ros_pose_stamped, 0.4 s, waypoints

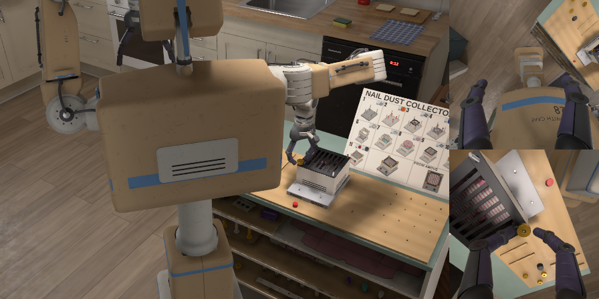R 261 -415 130, 0 0 -100, -17 98 0, 30, tips 0 -24 146, 0 23 146. L 275 72 559, 0 0 -100, 0 -100 0, 126, tips 0 75 146, 0 -74 147. Base. Camera -1074 140 1148, 81 -17 -56, -22 -97 -2
right_pose: {position: {x: 0.2614, y: -0.4148, z: 0.1296}, orientation: {x: 0.087, y: -0.996, z: -0.002, w: 0.001}}
right_gripper: {position: 0.0302}
right_thumb: {thumb_x: 0.0000, thumb_y: -0.0235, thumb_z: 0.1456}
right_index: {index_x: 0.0000, index_y: 0.0233, index_z: 0.1465}
left_pose: {position: {x: 0.2752, y: 0.0719, z: 0.5586}, orientation: {x: -1.000, y: 0.000, z: 0.002, w: 0.001}}
left_gripper: {position: 0.1261}
left_thumb: {thumb_x: 0.0000, thumb_y: 0.0746, thumb_z: 0.1460}
left_index: {index_x: 0.0000, index_y: -0.0740, index_z: 0.1466}
base: {forward: 0.0000, left: 0.0000, turn_left: 0.000}

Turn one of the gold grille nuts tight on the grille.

right_pose: {position: {x: 0.2615, y: -0.4157, z: 0.1292}, orientation: {x: 0.517, y: -0.856, z: -0.003, w: 0.002}}
right_gripper: {position: 0.0304}
right_thumb: {thumb_x: 0.0000, thumb_y: -0.0236, thumb_z: 0.1456}
right_index: {index_x: 0.0000, index_y: 0.0234, index_z: 0.1464}
left_pose: {position: {x: 0.2750, y: 0.0717, z: 0.5586}, orientation: {x: -1.000, y: 0.000, z: 0.002, w: 0.001}}
base: {forward: 0.0001, left: 0.0001, turn_left: 0.000}
